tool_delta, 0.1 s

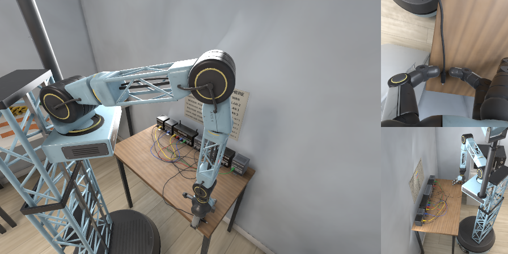R 90 876 479, 1 100 3, 50 -3 87, 18, tips 0 -22 158, 30 125 157, 0 20 160, -30 124 157. Base. Camera 881, 3 55 83, 100 -5 0

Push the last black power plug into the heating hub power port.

R501500500500500500496t500505499i500500500m500497500r500500500 B500500500
